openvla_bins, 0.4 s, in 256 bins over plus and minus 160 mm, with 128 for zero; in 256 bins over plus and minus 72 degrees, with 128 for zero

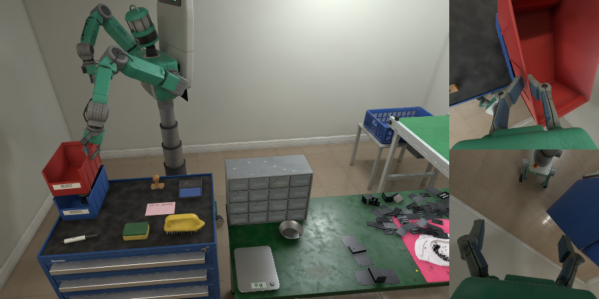R -779 -383 1827, 4 84 53, 52 44 -73, 116. L -572 29 1295, -33 82 47, -94 -23 -26, 4. Base. Camera 1145, -4 -85 -53

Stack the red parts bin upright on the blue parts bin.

128 128 128 128 128 128 255 128 131 130 128 128 128 1 128 128 128
